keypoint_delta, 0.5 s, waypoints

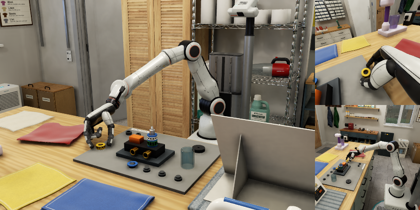R -258 545 1267, 18 76 -62, -96 0 -27, 31, tips 22 30 177, 22 103 178, 9 61 105, -14 57 94, -31 55 85. Base. Camera 578, -1 29 96, 100 2 0

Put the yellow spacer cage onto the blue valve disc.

R500500500487500496513500503t499508500i500490500m500500499r500500500l500500500
